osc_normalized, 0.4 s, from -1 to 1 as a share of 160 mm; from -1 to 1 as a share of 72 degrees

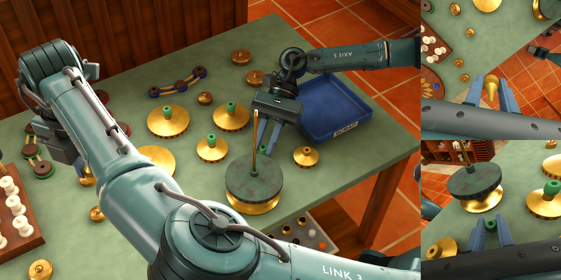R 467 -134 28, -6 86 -50, 100 7 0, 20. L 592 224 295, -1 0 -100, -99 -11 1, 27. Base. Camera 195 504 891, 35 -54 -77, -87 -49 -5

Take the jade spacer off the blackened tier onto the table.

[0.001, 0.000, -0.065, 0.000, 0.000, 0.000, 0.99, 0.000, 0.000, 0.000, 0.000, 0.000, 0.000, 1.00, 0.000, 0.000, 0.000]
